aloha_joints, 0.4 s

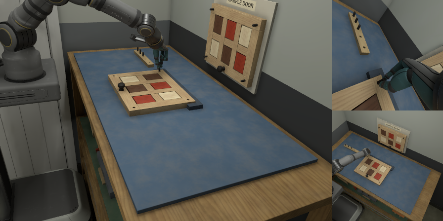R joints 47 42 36 84 12 36 -62, 584 -103 61, 2 1 -100, 86 50 3, 0, tips 13 28 105, 14 45 106, 5 37 56. Torso joints 525. Base. Camera 154 -1141 482, 36 79 -49, 92 -38 6
[0.812, 0.730, 0.626, 1.468, 0.213, 0.628, -1.083, 0.00, 0.013, 0.028, 0.105, 0.014, 0.045, 0.106, 0.005, 0.037, 0.056, 0.525, 0.000, 0.000, 0.000]

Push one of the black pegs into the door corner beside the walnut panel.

[0.814, 0.698, 0.628, 1.455, 0.216, 0.666, -1.064, 0.15, 0.013, 0.021, 0.104, 0.013, 0.057, 0.105, 0.005, 0.037, 0.058, 0.525, 0.000, 0.000, 0.000]
